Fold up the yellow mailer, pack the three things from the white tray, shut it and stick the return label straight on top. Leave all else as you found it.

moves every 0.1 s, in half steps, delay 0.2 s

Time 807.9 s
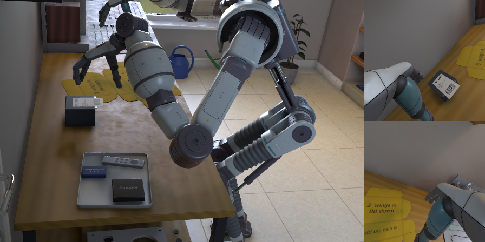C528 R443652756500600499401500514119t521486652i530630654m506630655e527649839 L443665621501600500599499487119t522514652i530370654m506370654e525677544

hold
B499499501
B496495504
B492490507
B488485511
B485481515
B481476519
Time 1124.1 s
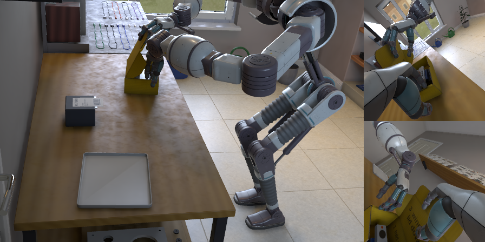C528 R479662740444575464463439430048t521518654i530586654m509589652e542624890 L488692700490599507521509403048t521476653i530408654m506406656e578634595

R486434508507502469500i498517501m499489495 L515404495509470503500t500503500m500499498
R460446528507504475500i498513500m500497499 L514404497511464504500t500503500i500498500m500499499
R435460544505506481500t497500499m500502501 L510408495513462505500t500503500i500498500
R421470552504506484500t496500499i498507499m500507503e511452504 L503416497513462505500t500503500i500497500m500498500e541464477
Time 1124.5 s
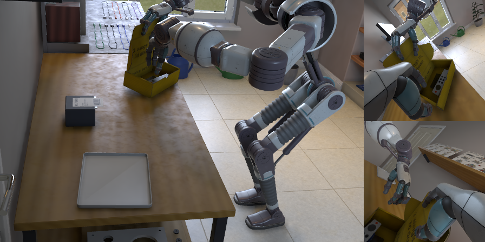C528 R476651742461587469451452428046t524518654i530599655m508570645e540608889 L490672698486599510538515409052t521478653i530406654m506405655e585625589

R420472554504506484500m500511505e508454501 L493424497513464505500m500498500e526466486
R423470552504508484500i498503500m501516506e503460497 L473434498511464504500t500502500i500498500m500498500e506472496
R425472551502508484500t498499500i498500500m500518505 L456448498511462504500e490482505
R424472551502508484500i498497500m500519505 L440462501509462503500e474488512
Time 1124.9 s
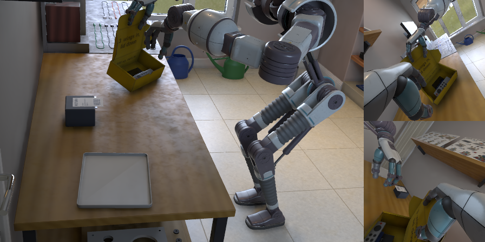C528 R461645753470591472443460429054t521518653i530606654m508580650e542600889 L488656698480597514560524424057t521481653i530403654m506403655e590618586

R435476544503506486500i498495500m499516503 L429468501509462503500e466490517
R464486523i499495500m499512502 L425472502509462503500
Rt501500500i499496500m499508501 L425472500509462505500
R502500501i500497500m499504500 L427474501507462505500
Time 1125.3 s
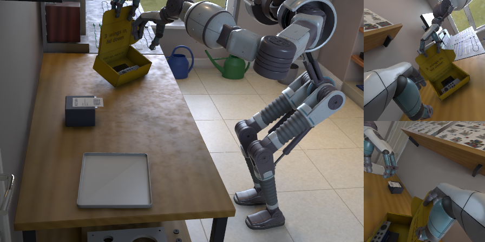C528 R448641761478594475437466430063t520517653i529601654m506601655e541595888 L474648698474595515578530445059t521482653i530403654m506402655e584616590

Rt502506500i501497500m500499500 L436478500507468505500
Rt502516499i501492500m500493499 L461490501504480501500
Rt501500500i501500500m500499499
Ri501501500m500498500
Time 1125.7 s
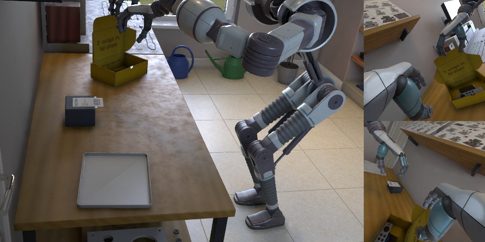C528 R448640761477594475437466430056t521523653i529597654m506602655e541596888 L462644698470594513587533464059t521482653i530403654m506402655e576617594

Rt499493500i501502500m500496500
Rt500496500i500501500m500497500
Rm500498500
R499502502i500501500 L499502502
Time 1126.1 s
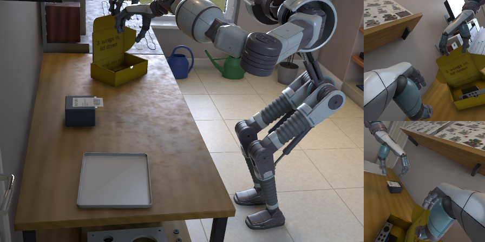C528 R449640761477594475437466430057t521520653i530597655m506598654e541596888 L462644698469594513587533465059t521482653i530403654m506402655e576617595

L501502503
hold
hold
hold
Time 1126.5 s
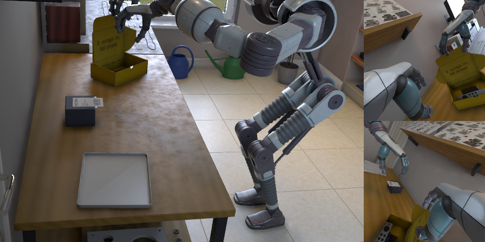C528 R449641761477594475437466430059t522519653i530598654m506598654e541596888 L462644698469594513587533465059t521482653i530403654m506402655e576617595

R497526486508498496500t500497500i500503500m500502500
R494554470516496491500t500493500i500506500m500506500
R492570459521494489500t500490500i500509500m500509500 L498502499
R489572460521494491500t500489500i500511500m500511500e450488445
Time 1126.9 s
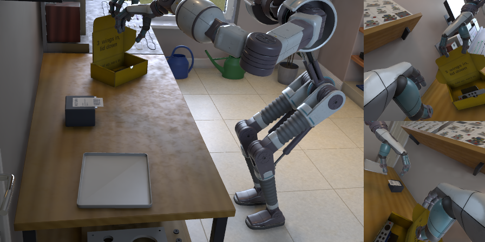C528 R448646759480596479437471428063t521516653i530600655m506600654e537595884 L462644698469594513587533465059t521482653i530403654m506402655e576617595

R492570465520494492500t500488500i500511500m500511500 Le500494500
R496570471520494492500t500488500i500511500m500511500
R499570480515496493500t500488500i500511500m500511500
R502576488513496494500t500491500i500509500m500509500
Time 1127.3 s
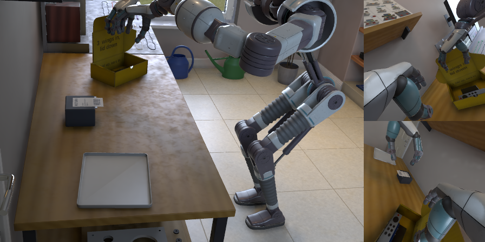C528 R447660752488599493439486422091t521502653i530614655m506614655e527594873 L462644698469594513587533465059t521482653i530403654m506402655e576616595

R503578497510498497500e483518483
R504578501508498496500e486518486
R505576504505498498500e485520484
R506576502505498498500
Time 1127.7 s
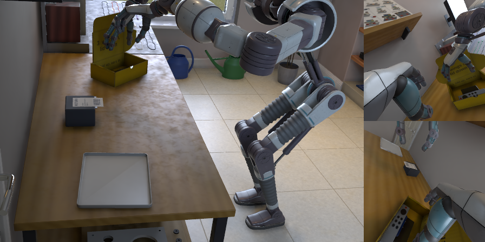C528 R447677751491600500440495420109t521493653i530623655m506622655e523597868 L462644698469594513587533465059t521482653i530403654m506402655e576616595

R507578503507498498500
R506574502508498496500
R502546501
hold
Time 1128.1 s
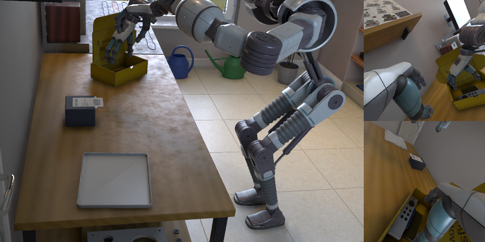C528 R449692751493600504441500419109t521493653i530623655m506622655e520603865 L462644698469594513587533465059t521482653i530403654m506402655e576616595

hold
R502498501
hold
hold
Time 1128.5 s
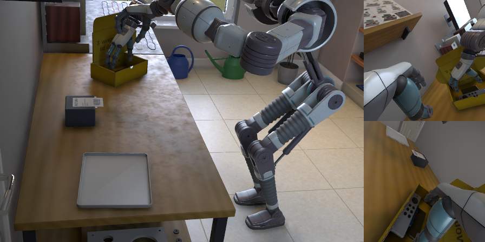C528 R449694752494600505441500419109t521493653i530623655m506622655e519604865 L462644698469594513587533465059t521482653i530403654m506402655e576616595

R501534498e493508491
R503564499e490522488
R504572500e491526490
R498548499
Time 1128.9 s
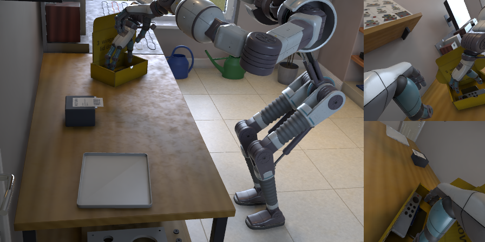C528 R449701751494600505441501419109t521493653i530623655m506622655e518606863 L462645698470594513587533465059t521482653i530403654m506402655e576617595

R502530501
hold
hold
Rt500502500i500498500m500498500
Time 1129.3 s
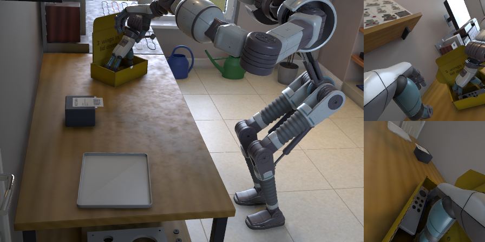C528 R449708751494600505441500419109t521493653i530623655m506622655e517609862 L462644698469594513587533465059t521482653i530403654m506402655e576616595

Rt500506500i500495500m500495500
Rt500509500i500492500m500492500
Rt500511500i500490500m500490500
Rt500511500i500489500m500489500
Rt499500500i500502500m500494500
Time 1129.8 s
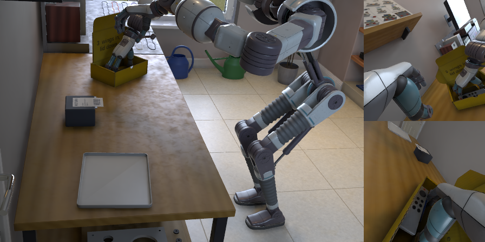C528 R449708751494600505441500419095t521500653i530617655m506616655e517609862 L462644698469594513587533465059t521482653i530403654m506402655e576616595

R500500500t500510501i500496501m500499500
Rt500520501i500490501m500497500
Rt501528500i500484501m500494500
Rm500492499
Ri499484500
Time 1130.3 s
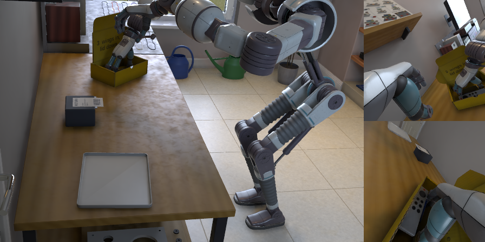C528 R449708751494600505441500419089t521504653i530614655m506614654e517609863 L462644698469594513587533465059t521482653i530403654m506402655e576616595

Rt501524499
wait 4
R497494501
R497488503
R492488505
R488494510
R482496513
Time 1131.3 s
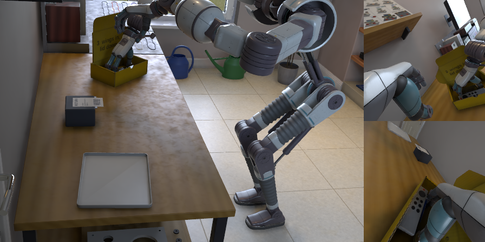C528 R448706752494600505441500419089t521504653i530614655m506614654e517608863 L462644698469594513587533465059t521482653i530403654m506402655e576616595

R482496513
R482496513
R484498513
R490504509
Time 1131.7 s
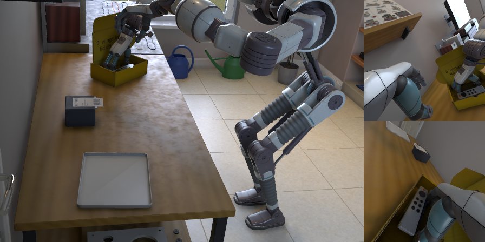C528 R445706755493600505441500419089t521504653i530614655m506614654e518608863 L462644698469594513587533465059t521482653i530403654m506402655e576616595

R494506504
R497506501
hold
hold
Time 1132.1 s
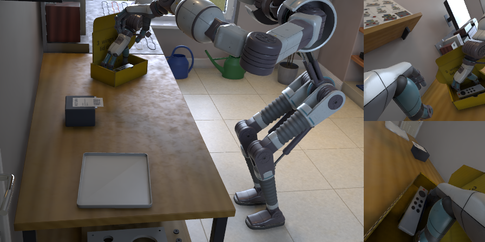C528 R443707756493600505441500419089t521504653i530614655m506614654e518609863 L462644698469594513587533465059t521482653i530403654m506402655e576616595

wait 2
Rt502522500i500486501 Lt500498500i500501501m500502500
Rt502519500i500488501m500494500 Lt500494500i500504501m500505500
Rt501517500i500489501m500495500 Lt500491500i500508500m500509500
Rt501515500i500490500 Lt500489500i500511500m500511500
Rt501513501i500491501m500495500 Lt500489500i500511500m500511500
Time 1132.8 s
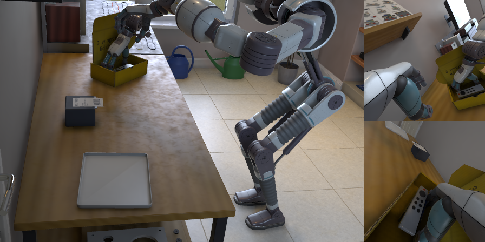C528 R443707756494600505441500419089t522504653i530614655m506614654e518609863 L462644698469594513587533465053t521478653i530405655m506405655e576616595

Rm500496500 Lt500490500i500511500m500507500
Rt500512501i500492501 Lt500497500i500505500m500505500
Lt500497500i500504500m500504500
Lt500500499m500501500
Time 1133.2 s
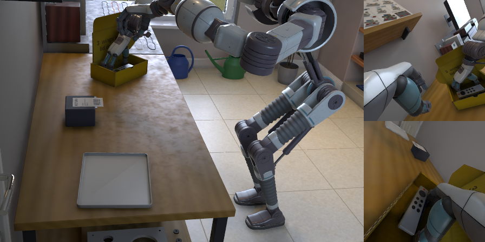C528 R443707756494600505441500419090t522504654i530614655m506614654e518609863 L462644698469594513587533465028t521466653i530418655m506417655e576616595

Rt500511500 Lt500495499i500505499m500502499
Lt500499500i500501500m500501500
Ri500493500 Lt500499500i500502499
Lt500496499i500503499m500502499
Lt500501500i500499500m499500500
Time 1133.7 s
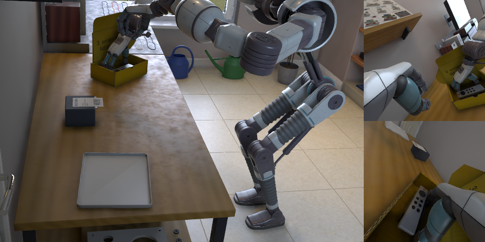C528 R443707756494600505441500419090t521503653i530614655m506614654e518609863 L462644698469594513587533465022t521463653i530422654m506420655e576616595

L499500502499504502500t500501501
L494508504497516503500t500502501i500497501m500499501
R500500500t500508501i500495501m500497500 L488518508494530504500
Rt500503500i500498500m500499500 L483524511494538504500
Rt500499500i500501500m500501500 L482524513494540504500
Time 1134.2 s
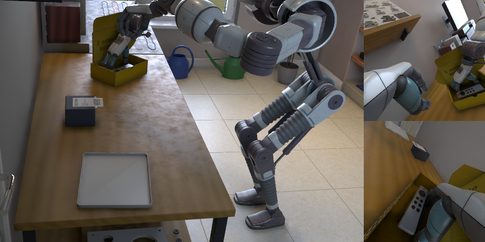C528 R443707756494600505441500419090t521503653i530614654m506614654e518609863 L461645699469594514584534458023t521464653i530421655m506420655e576617595

L482522513494540504500
L484522513494540504500e480510514
R502500501m500501500 L484522513494540504500e477516517
Rt500499500i500502500m500502500 L482522513495540507500e476526519
